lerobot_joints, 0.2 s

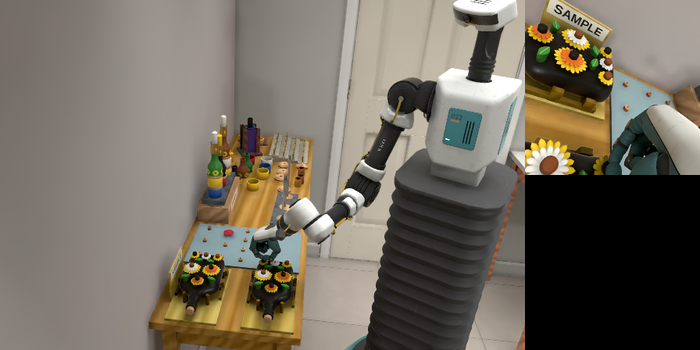R joints 5 14 89 -24 -89 83, 396 -420 72, 3 -1 -100, 10 -99 1, 0, tips 17 41 104, 19 52 106, 7 44 74, -10 40 66, -21 39 60. Torso joints 426. Base. Camera 1440 233 977, -75 -48 -45, -55 83 4
{"j1.pos": 5.1, "j2.pos": 13.6, "j3.pos": 89.4, "j4.pos": -23.8, "j5.pos": -88.8, "j6.pos": 83.4, "grip.pos": 0, "thumb_x.pos": 17.2, "thumb_y.pos": 40.5, "thumb_z.pos": 104.4, "index_x.pos": 19.3, "index_y.pos": 52.0, "index_z.pos": 105.9, "middle_x.pos": 6.5, "middle_y.pos": 43.8, "middle_z.pos": 74.2, "ring_x.pos": -10.1, "ring_y.pos": 40.3, "ring_z.pos": 66.2, "little_x.pos": -21.4, "little_y.pos": 39.4, "little_z.pos": 60.0, "t1.pos": 426.0, "forward.pos": 0.0, "left.pos": 0.0, "turn_left.pos": 0.0}

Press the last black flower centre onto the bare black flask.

{"j1.pos": 5.1, "j2.pos": 13.1, "j3.pos": 86.7, "j4.pos": -23.6, "j5.pos": -87.3, "j6.pos": 83.9, "grip.pos": 1, "thumb_x.pos": 17.7, "thumb_y.pos": 39.5, "thumb_z.pos": 106.4, "index_x.pos": 19.1, "index_y.pos": 51.9, "index_z.pos": 108.0, "middle_x.pos": 6.4, "middle_y.pos": 43.1, "middle_z.pos": 73.8, "ring_x.pos": -10.0, "ring_y.pos": 40.2, "ring_z.pos": 66.4, "little_x.pos": -21.1, "little_y.pos": 39.4, "little_z.pos": 60.1, "t1.pos": 425.3, "forward.pos": 0.0, "left.pos": 0.0, "turn_left.pos": 0.0}
